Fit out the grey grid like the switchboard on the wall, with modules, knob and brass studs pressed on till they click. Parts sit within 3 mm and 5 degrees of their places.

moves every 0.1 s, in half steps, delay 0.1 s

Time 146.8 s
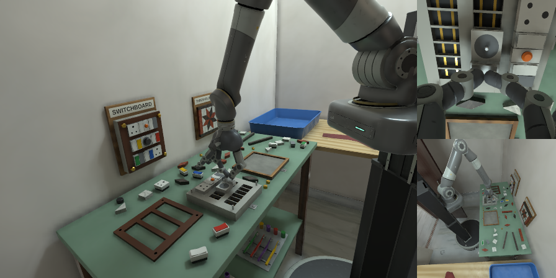C519 R513596429499600500421500561000t500485674i530623658m500508675r470619662e549440398

R500504500r500503497
R500506500t500499501i500502498m500502501r500503497
R500512500m500502501r500504497
R500518500
R500524500m500503502
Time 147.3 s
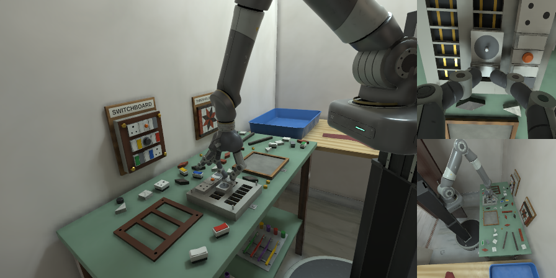C519 R513597429499600500421499562011t500481676i530623659m500515677r470617664e549441398

R502530499m500504503r500505496
R502530499t500501500i500502498m500504502r500505495
R500528500t500504500i500499500m500493498r500502498
R500528500502498499500t500508498i500496503m500486495r500496503
Rt500513495i500493506m500479491r500492506
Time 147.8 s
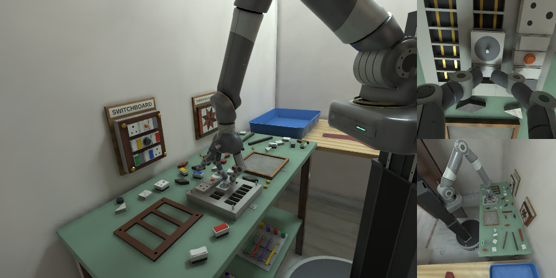C519 R514598429500600499421500562009t500483674i530620661m500515677r470623659e548442398

Ri500494505m500483492
Rt500493504i500510491m500511504r500506495
Rt500487506i500510491m500516505
R493514508t500475506i500510491m500523505
R495504504t500466504m500530503
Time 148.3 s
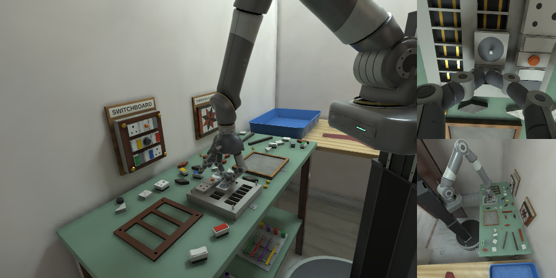C519 R514599429501600499421501561005t500484673i530622659m500512675r470623658e548442398

R501484502t500464503m500530502
R498460496501498502500t500483500m500530502
R495446476497484499500t500500499m500509500
R489448450495468498500t500508499m500497500
R482466427491454500500m500492500
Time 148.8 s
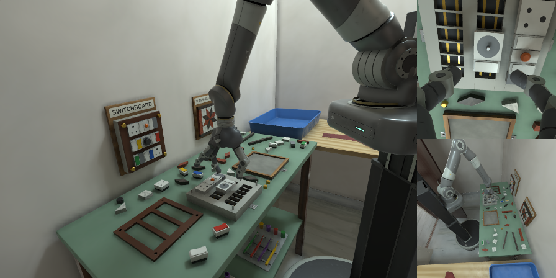C519 R513590426500600498416501554066t500455676i530624657m500544678r470625657e555435395

R478484410488444499500e512490488
R476494405487440500500e501500488
R475500403487438502500e496504497
R477502402487440504500m500499500e493506504
R477502407485442505500e489508505
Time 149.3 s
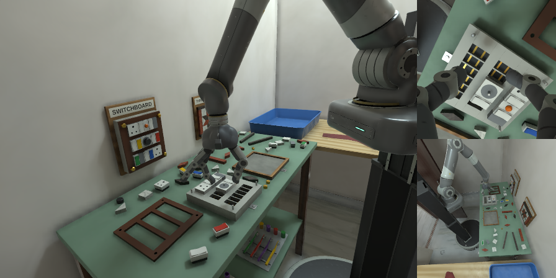C519 R506586400503599489400503501054t500461676i530624657m500537678r470625657e556435393

R480506414485446505500
R482514427487454506500
R487526451491470504500
R494534470495484503500
R497532486496492502500
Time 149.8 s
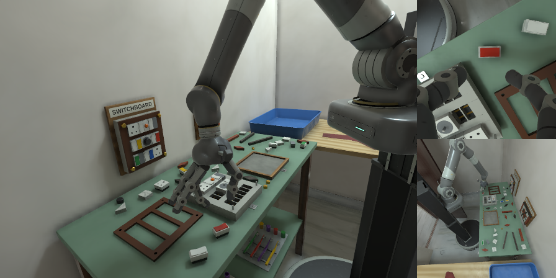C519 R502591380506598481408497460053t500461676i530624657m500537678r470625657e550440393

R499522494
R502510499
hold
R500500500
hold
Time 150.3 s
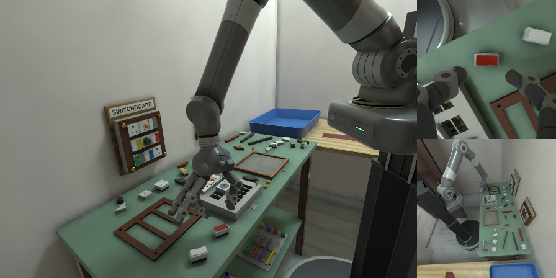C519 R502594379505598480409496458053t500461676i530624657m500537678r470625657e548442394

R500502500
R502506499
R501514497
R501528493
R502538490
R504542489
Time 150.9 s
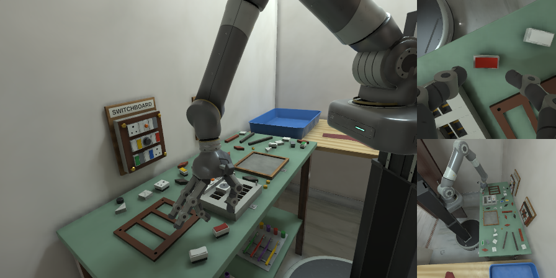C519 R502599378506598479409497458053t500461676i530624657m500537678r470625657e545446394

R503542492
R502530495
R502518495
R501508497
R500502500
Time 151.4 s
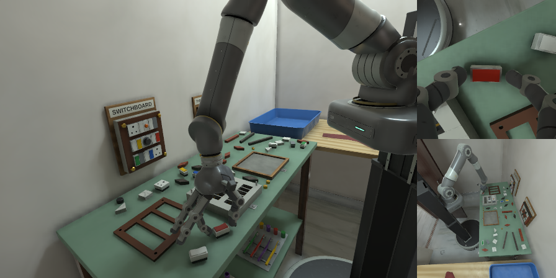C519 R503608376506598480409497458053t500461676i530624657m500537678r470625657e541451394

hold
hold
Rt500508500m500492500
R501502502t500502500m500498500r500499500
Rt500506499i500497503m500491498r500496503
R500502500t500505500i500501500m500495500r500501500
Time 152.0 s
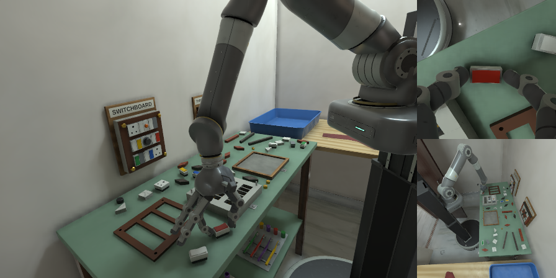C519 R503608376505598480409496458045t500464676i530624657m500533678r470624657e541451394

R500502500m500496500
Rt500502500i500501500m500497500r500501499
R500496500t500506498i500495504m500489497r500495504
R501486502t500510497i500493506m500482494r500493506
R500466504t500511497i500489509m500482494r500492506
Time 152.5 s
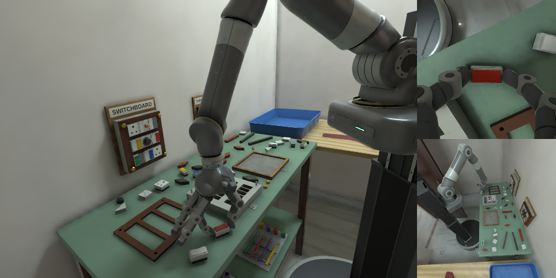C519 R502607376505598479409496458041t500467676i530621660m500530678r470622659e542450394

R498448510t500513497i500493506m500481495r500492506
R500432513500502500500i500495504r500492506
R503424521502510499500i500497502r500492505
R514434551502528499500i500497502r500492505e550448502
R522456581504544498500t500512497m500481494r500492505e544458516
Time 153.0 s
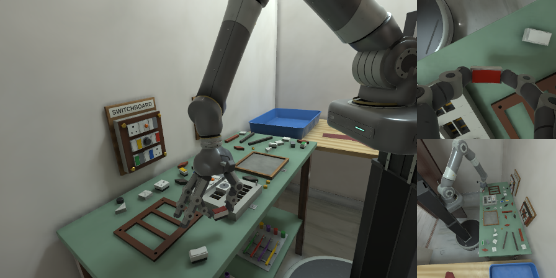C519 R503591380504598480407496464039t500467676i530610669m500530678r470610668e553437395

R527478596504552498500i500497502r500492505e530470530
R526492599503556501500r500492504
R526500599503556501500r500492504
R529500599500556500500r500493504
R529502599498556501500
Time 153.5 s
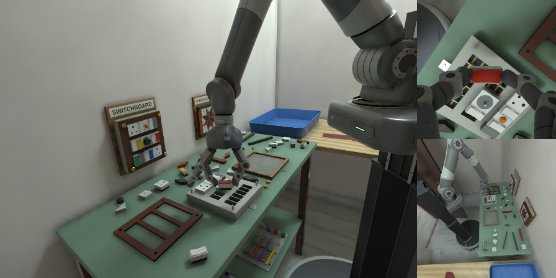C519 R510586407494598483401496515039t500467676i530607671m500530678r470598674e559431405

R526502599498554501500
R524506589498548501500
R521512574498542501500
R515522553500530500500
R510530533500518500500
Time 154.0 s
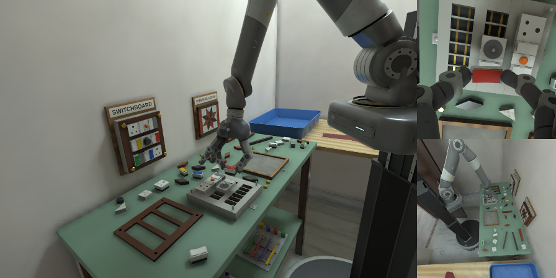C519 R517588431485598485419496558039t500467676i530607671m500530678r470595677e561432418

R504528513500508500500
R500520504
R500510500
hold
hold
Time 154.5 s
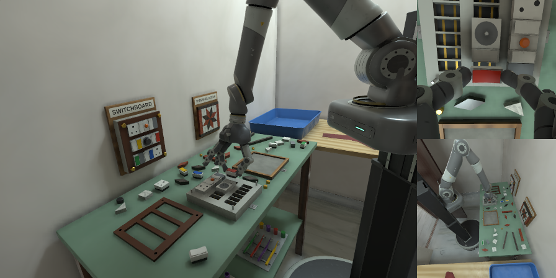C519 R517594434485598486422497562039t500467676i530607671m500530678r470595677e558435422

hold
R500502500e496502497
R500504500498500501500e496504500
R500510500e495508507
R503516501e491512513
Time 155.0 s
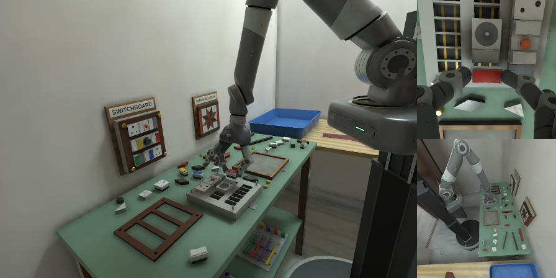C519 R517595434484598485422497562039t500467676i530607671m500530678r470595677e557435423

R503522501e488516517
R500524500e489518519
R500522500e491516518
R500516500e492512515
R499512498e495508512
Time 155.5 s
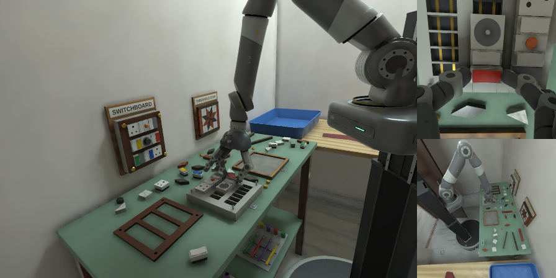C519 R518601434484598485422497562039t500467676i530607671m500530677r470596676e555439427

R500510500499498498500e495508507
hold
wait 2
R502506499t500506499m500490498r500499500
R502504499t500500501m500499500r500499500
Rt500498500m500501500r500499500
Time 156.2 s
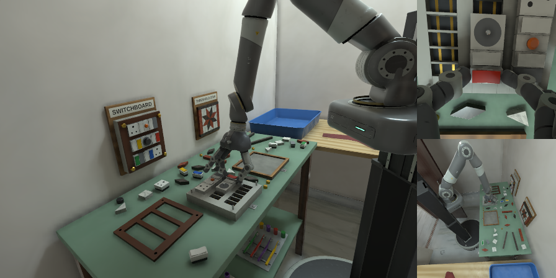C519 R518601434484598485422497562040t500467676i530607671m500530677r470597675e555440428

R501502497t500497500m500502500r500500501
Rt500497499m500503500
R501500497r500499501
R502496499m500503500r500499500
R500490500r500497501
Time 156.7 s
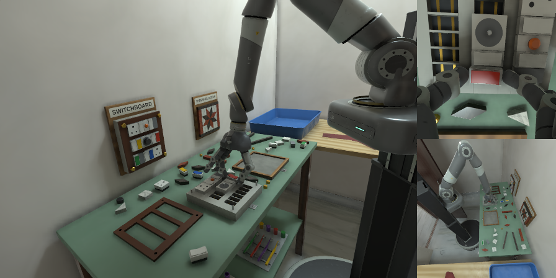C519 R518601434485598485421497562046t500463675i530607671m500532677r470599675e555439427

R500480500r500498500
R499472498503500496500r500499500
R499478498511500490500i500509494r500514492
R496488495516500483500i500510493m500501501r500520488e480500414
R493494495518500482500i500509493r500520488e477508413
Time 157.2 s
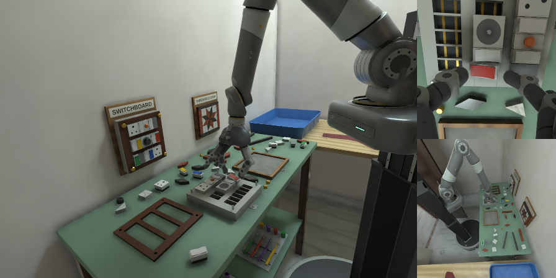C519 R518595434491599491421499562048t500463675i530613667m500534677r470607670e554436414

R493496499514498484500i500508494r500515489e479512421
R496498500512498488500i500508493r500510492
R498500501i500510491r500505495
Rt500500501r500503497
Ri500505496r500503497
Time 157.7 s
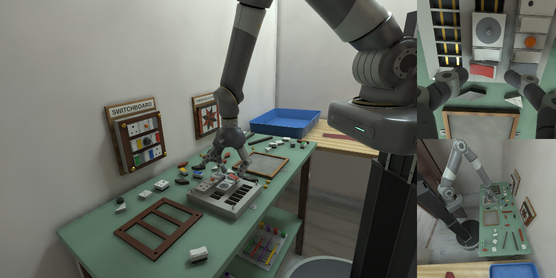C519 R517595434500600500421500561049t500463675i530620661m500535678r470619662e551439401

Ri500503497r500503497
Rt500505500i500504496m500495500r500507494
Rt500512500i500503497m500488500
R500502500t500513500m500488500
Rt500513500m500488500
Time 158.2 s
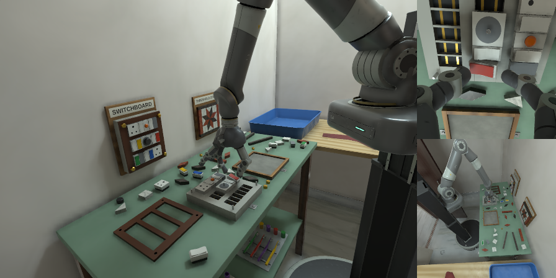C519 R517595434500600500421500561032t500471676i530624657m500526678r470623658e551439401

R500502500t500505498i500500501m500493498r500501499
R500502500t500519493i500495505m500472488r500498502
R500502500t500504499i500499500m500496499r500500499
R500502500t500517494i500498502m500477490r500499501
Rt500515494i500498502m500481491r500497503
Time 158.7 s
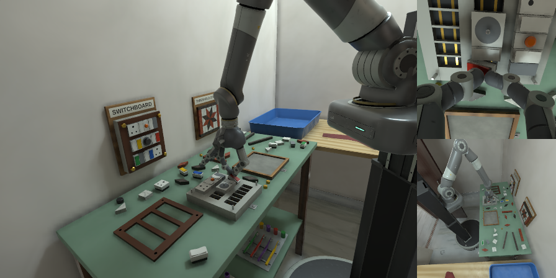C519 R517596434500600500421500561001t500485673i530620661m500509674r470621660e550439402

R502504499i500497503m500480491r500496503
Rt500507498i500492506m500490497r500492507
R504506498t500491504i500505495m500512506r500506495
Ri500505496
R504508498m500511505
